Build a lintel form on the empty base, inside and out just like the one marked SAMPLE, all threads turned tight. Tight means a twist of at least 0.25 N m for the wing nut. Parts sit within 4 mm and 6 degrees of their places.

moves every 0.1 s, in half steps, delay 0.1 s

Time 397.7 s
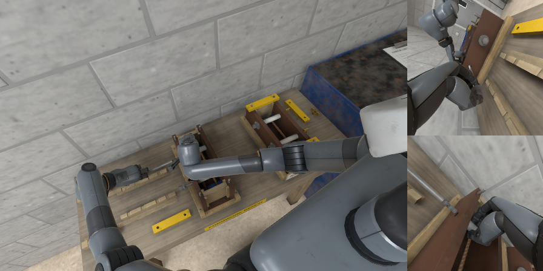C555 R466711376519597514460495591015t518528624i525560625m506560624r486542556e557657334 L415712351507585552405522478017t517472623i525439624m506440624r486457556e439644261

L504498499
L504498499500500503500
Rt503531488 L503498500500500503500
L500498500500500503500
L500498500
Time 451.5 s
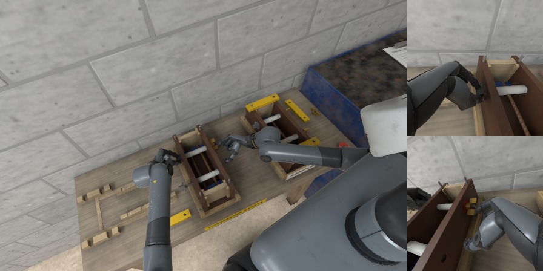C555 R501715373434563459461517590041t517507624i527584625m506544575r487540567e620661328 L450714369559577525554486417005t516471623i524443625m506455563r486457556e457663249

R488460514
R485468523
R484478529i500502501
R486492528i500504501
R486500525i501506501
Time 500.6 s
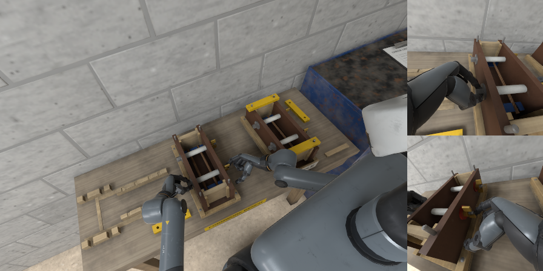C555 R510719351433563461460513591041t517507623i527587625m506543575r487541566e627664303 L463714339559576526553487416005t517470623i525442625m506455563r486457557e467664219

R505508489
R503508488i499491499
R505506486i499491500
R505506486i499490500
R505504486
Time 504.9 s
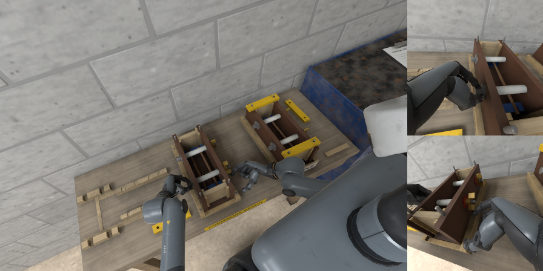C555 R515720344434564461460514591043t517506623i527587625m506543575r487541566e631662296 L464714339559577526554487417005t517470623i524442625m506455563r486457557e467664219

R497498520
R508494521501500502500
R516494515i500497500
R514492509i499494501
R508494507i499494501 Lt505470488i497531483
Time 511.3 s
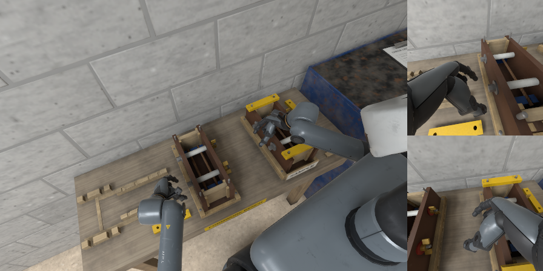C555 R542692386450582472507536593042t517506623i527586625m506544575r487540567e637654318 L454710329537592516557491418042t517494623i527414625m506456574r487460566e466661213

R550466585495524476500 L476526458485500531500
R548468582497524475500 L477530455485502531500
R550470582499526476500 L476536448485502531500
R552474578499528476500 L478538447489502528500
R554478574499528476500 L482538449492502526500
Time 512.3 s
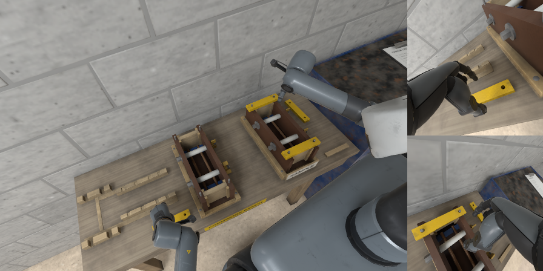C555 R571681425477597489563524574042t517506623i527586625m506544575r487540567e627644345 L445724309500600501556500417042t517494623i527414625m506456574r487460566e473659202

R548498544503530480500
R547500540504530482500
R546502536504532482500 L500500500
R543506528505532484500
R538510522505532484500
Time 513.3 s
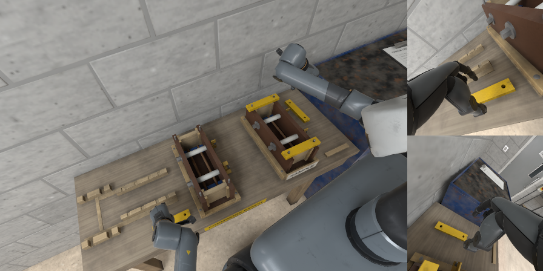C555 R592686439501600500595499531042t517506623i527586625m506544575r487540567e616642355 L445725309500600501556500417042t517494623i527414625m506456574r487460566e473659202

R503504500
R502502499
hold
hold
hold
hold
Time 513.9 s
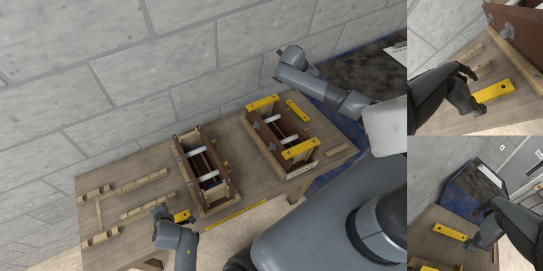C555 R592686439502600501595498530042t517506623i527586625m506544575r487540567e616642355 L445725309500600501556500417042t517494623i527414625m506456574r487460566e473659202

hold
L500502500t500496500i499505500
L500506500500500503500t500495500i499506500
L500512500i499506500
L500516500498498501500t500497500i499505500
L500520503t500497500i499505500
L501524502i499505500
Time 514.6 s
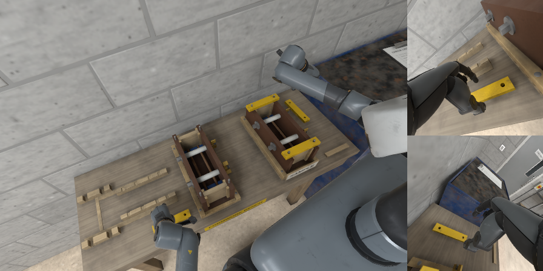C555 R592686439502600501595498530042t517506623i527586625m506544575r487540567e616642355 L444729310499600500557500418032t517488623i526423625m506456574r487460566e474660203

L500522500t500497500i499505500
L500518500t500496500i500504500
L500514500t500496500i500504500
L499510498t500496500i500504500
Lt500496500i500504500
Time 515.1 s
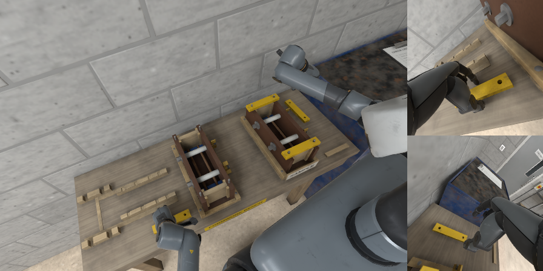C555 R592686439502600501595498530042t517506623i527586625m506544575r487540567e616642355 L444733310499600500557500418024t517483623i526429625m506456574r487460566e475661205

Lt500496500i500504500
L500500500t500496500i500504500
Lt500496500i500504500
Lt500496500i500504500
Lt500499500i500501500
Lt501494499i500506498m500500499r500500499
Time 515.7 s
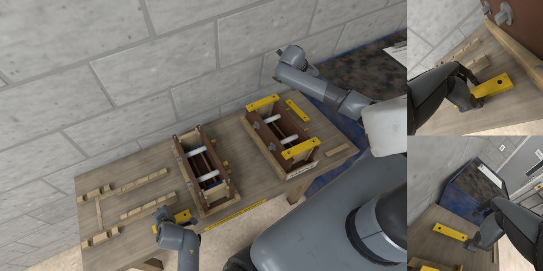C555 R592686439502600501595498530042t517506623i527586625m506544575r487540567e616642355 L444733310499600500557501418017t517479624i525434625m506456574r487460566e476661205

Lt501487497i499512496m500500497r500500497
Lt502483496i499516495
Lm500500497r500500497
Lt503484497i499516495m500500497r500500497
Lm500500497r500500497
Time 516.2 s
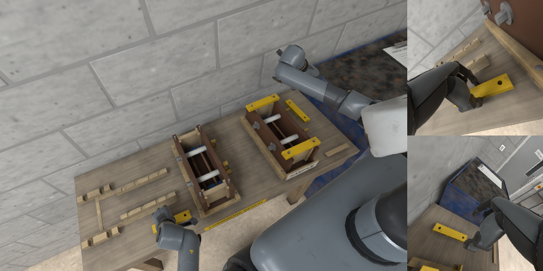C555 R592686439502600501595498530042t517506623i527586625m506544575r487540567e616642355 L444733310499600500557500418015t516477623i525435624m506456570r487460562e476661205

Lm500500497r500500497
L500494500
L500484500t503483496m500500497r500499497
L500468503
L500450507
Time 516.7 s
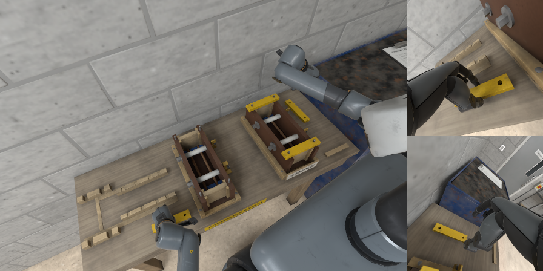C555 R592686439502600501595498530042t517506623i527586625m506544575r487540567e616642355 L444728310499600500557501418015t516477623i525435625m506456566r487459558e475661204

L497432517500502497500m500499498r500499499
L496418528501502494500e459486508
L494412542500502490500
L492412553502502486500m500500499r500499499
L493418565502504486500
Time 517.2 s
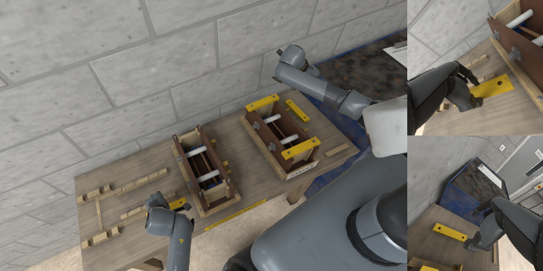C555 R592686439502600501595498530042t517506623i527586625m506544575r487540567e616642355 L443708319506600501556498417015t516477623i525435625m506455564r487458557e465658208

L493422572502504486500
L496430580502502486500
L498438586503502488500
L501442589503502490500
L505448591501502492500
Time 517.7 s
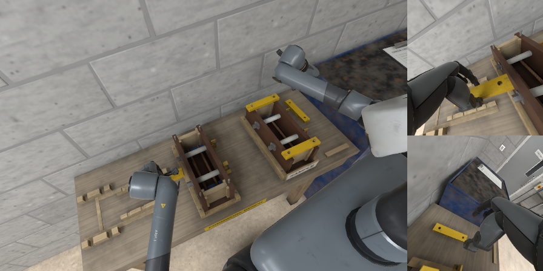C555 R592686439502600501595498530042t517506623i527586625m506544575r487540567e616642354 L443688344518598503552493415015t515477623i525435625m506455564r486457556e454660231

L510454594
L514462597503500498500
L519470597503500500500
L525476598501500504500t505484496
L533486600500498510500
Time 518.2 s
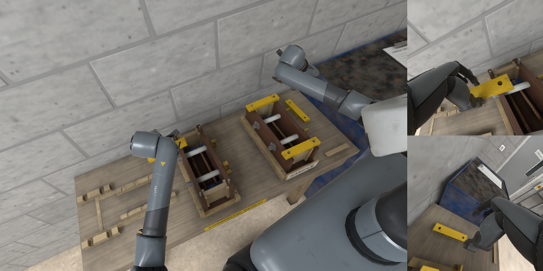C555 R592686439502600501595498530042t517506623i527586625m506544575r487540567e616642354 L448680368519598503552492415015t516477623i525435625m506455564r486457556e452657259

L540498595499496516500
L547514587499496518500
L550530575500496520500
L547540560501496519500
L536544543501498514500
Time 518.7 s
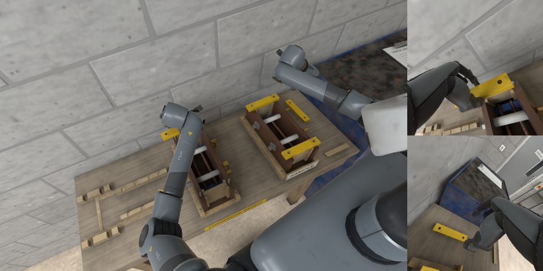C555 R592687439502600501595498530042t517506623i527586625m506544575r487540567e616642354 L460684391503600501555499417015t517477623i525435625m506455564r486457556e460652281

L522538523
L512528509501500504500
L504516502
L503508500
hold
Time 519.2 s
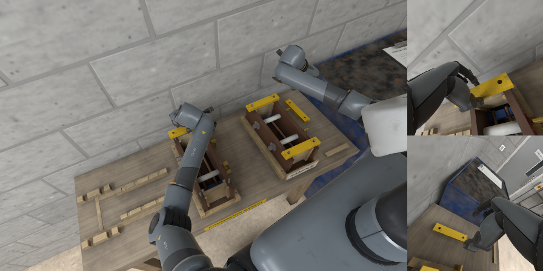C555 R592686439502600501595498530042t517506623i527586625m506544575r487540567e616642354 L463691394499600501555501417015t517477623i525435625m506455564r486457556e464652284

hold
hold
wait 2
L500500500500498500500
L498504501e494496502
L498508501
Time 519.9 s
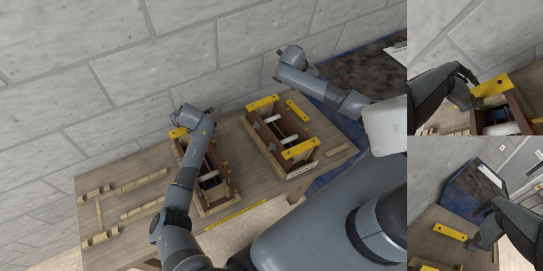C555 R592686439502600501595498530042t517506623i527586625m506544575r487540567e616642355 L463692395499600501556502417015t517477623i525435625m506455564r486457556e464652284

L497510500
L499510498498498501500
L500510497
L502510499500500500500
L500512500t502484496
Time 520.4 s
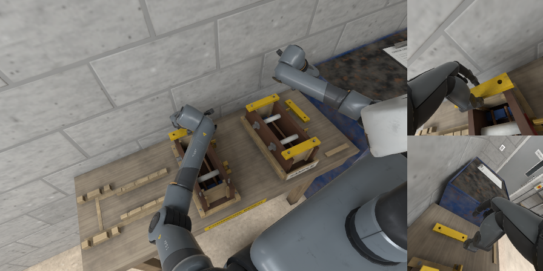C555 R592686439502600501595498530042t517506623i527586625m506544575r487540567e616642355 L463694394499600501557501418015t517477623i525435625m506455564r486457556e464652284

L500512500
L500510500
L500510500
L499510498
L499510498
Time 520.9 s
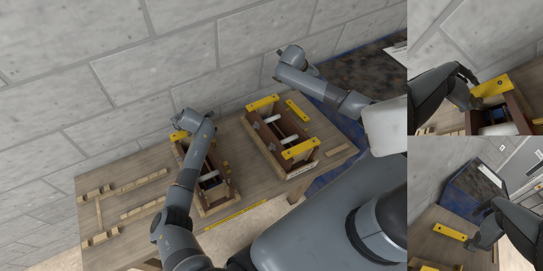C555 R592686439502600501595498530042t517506623i527586625m506544575r487540567e616642355 L463698395499600501557501418015t516477623i525435625m506455564r486457556e465652284

L500512500
L500512500
L500510500
L500506500
hold
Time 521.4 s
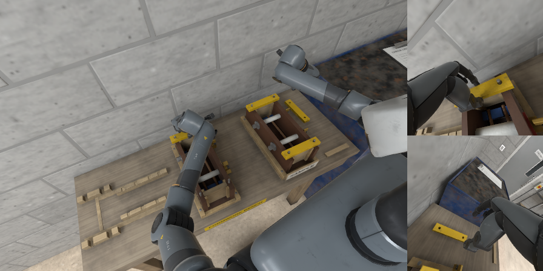C555 R592686439502600501595498530042t517506623i527586625m506544575r487540567e616642355 L463700395499600501557501418015t516477623i525435625m506455564r486457556e465653284

hold
R501510502501502502500 L500504500t502491498i499509497
R505524504502500503500 Lt500499500i500501500
R509540506505500506500 Lt500501500i500499500
R514556509507500510500 Lt500501500i500498500
R517574510509500513500 Lt500502500i500498500
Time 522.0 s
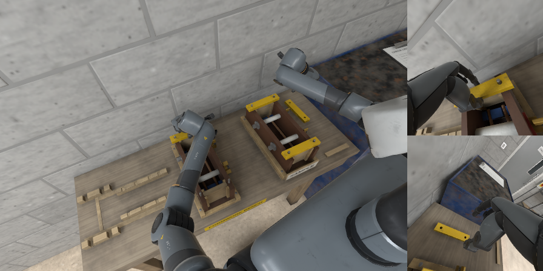C555 R594695441497600504596502529042t517506623i527586625m506544575r487540567e617644352 L463701395499600501557501418018t516479623i525433625m506455564r486457556e465653284

R520586510511500515500 Lt500502500i500498500
R522590506512500516500e511518477 L499492498t501508500i501491500m500501504r500501503
R521588505512500516500 L499482498t501512500i502486500m500500506r500501505
R520578500511502515500 L495470494500498500500i501486500m500500506r500500506
R515564497509502513500 L488462487m500500506r500501506
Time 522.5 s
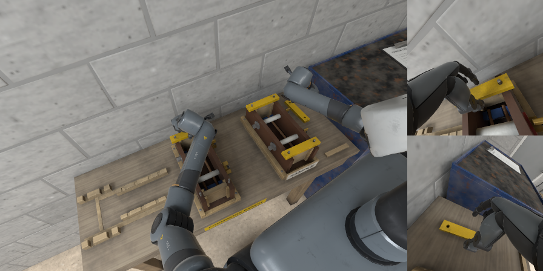C555 R598717443484598512595512530042t517506623i527586625m506544575r487540567e618650347 L463698394499600501557501418032t517488623i526422625m506456568r487458560e464653283

R509544496509502508500 L475456473500494500500m500500505r500501505
R505524496506500505500 L463454460500490500500m500500504r500501504
R503510498 L447460445500488500500
R502504499 L436466433499486498500e465508449
L431472427499484498500m500500501e463506443
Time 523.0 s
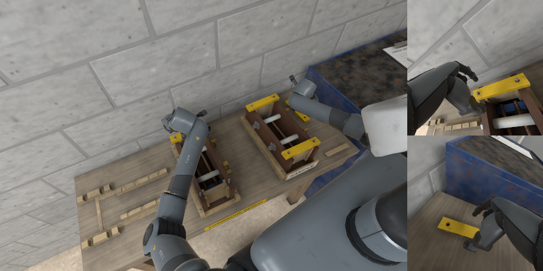C555 R600725442478596517594516530042t517506623i527586625m506544575r487540567e618652344 L453687384499600501563502423039t517492623i527416625m506456574r487459566e457655273

L429476423498484501500
L429480423498486501500
L429480423499486498500
L429482423499484498500
L429484423497484500500
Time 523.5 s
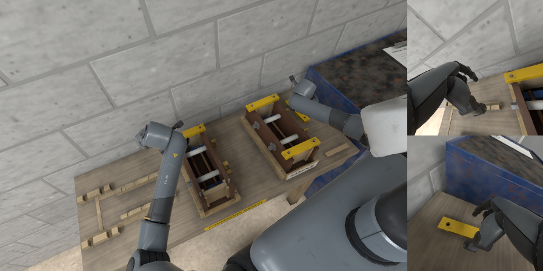C555 R600726442478596517594516530042t517506623i527586625m506544575r487540567e618652344 L431680361500600501575501434039t517492623i527416625m506456575r487459566e450656256

L427486425498484501500e480494443
L428488426500484500500e482492441
L437490432499486498500
L447492442497488500500
L463496460498490501500
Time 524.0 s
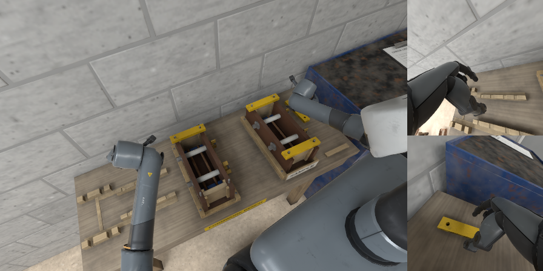C555 R600725442478596517594516530042t517506623i527586625m506544575r487540567e618652344 L413677342500600500583500445039t517492623i527416625m506456575r487459566e446655242

L478500477500494500500
L487500489500496500500
L495500496
hold
hold
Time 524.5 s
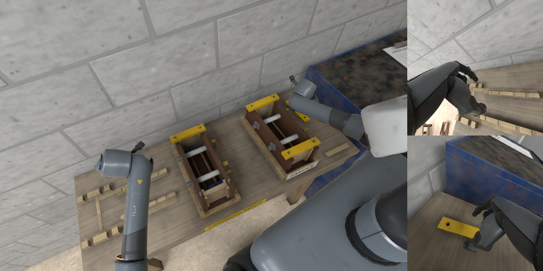C555 R600725442478596517594516530042t517506623i527586625m506544575r487540567e618652344 L409677338500600500585500448039t517492623i527416625m506456575r487459566e446655240

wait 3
R499504498t500506500i499495500
R499506498
R500512500t500506500i499495500
R498516501i499495500
R496522501i499495500
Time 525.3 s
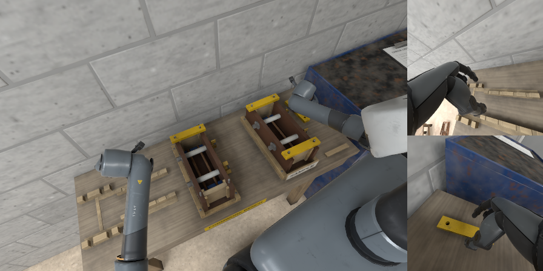C555 R600728442478596517594516530033t517512623i527580625m506544575r487540567e617653344 L409677338500600500585500448039t517492623i527416625m506456575r487459566e446655240

R497524500t500502500i500495500
R497522500t500503500i500495500
R498518501t500504500i500495500
R500514500t500504500i500495500
R500508500t500504500i500495500
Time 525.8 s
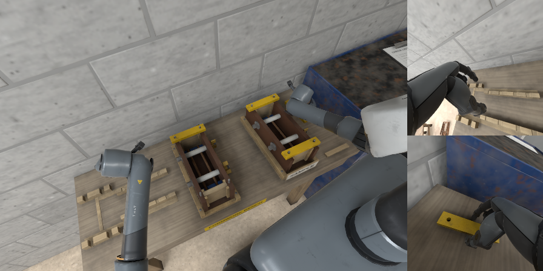C555 R599734443478596517594516530025t517517623i526572625m506544575r487540567e613654345 L409677338500600500585500448039t517492623i527416625m506456575r487459566e446655240

R500504500t500504500i500495500
Rt500504500i500495500
Rt500504500i500495500
Rt500504500i500495500
Rt499500500i500499500
Rt500506499i499493498m500500498r500500499
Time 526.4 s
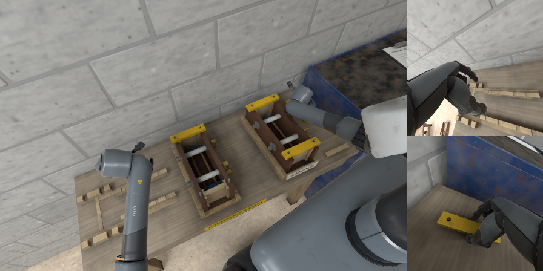C555 R599734443478596518594516530018t517521624i525567625m506544575r487540567e613654345 L409677338500600500585500448039t517492623i527416625m506456575r487459566e446655240

R500504500500500500500t501513498i499487496m500500497r500500497
R500502500t502517496i499483494
Ri499485495m500500497r500500497
Rt502515497i499486496m500500497r500500497
Rt502509499i499491498m500500497r500500497
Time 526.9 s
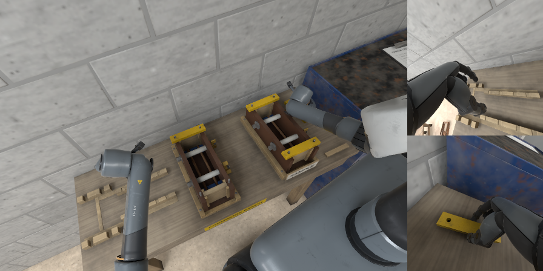C555 R599734443479596518594515530015t516523623i525565625m506544571r487540563e613654345 L409677338500600500585500448039t517492623i527416625m506456575r487459566e446655240

Rt502508499i499492498m500500497r500500497
R500500500m500500497r500500497
R500494500m500500497
R500482500m500500497r500501497
R497460500501498502500m500500497e526488498
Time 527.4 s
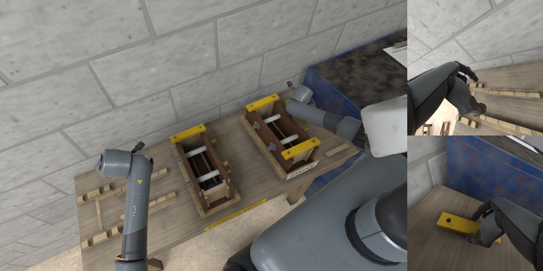C555 R599732443479596518594516530016t516522624i525565625m506544566r487541559e614654345 L409677338500600500585500448039t517492623i527416625m506456575r487459566e446655240

R493440500501496504500e536484496
R487424499503492508500m500501498r500501499e543484491
R479412498504486512500t503511498i499490497
R468406496505480514500t503513497i499488496r500501499
R458408494506474515500t503515497i499486496
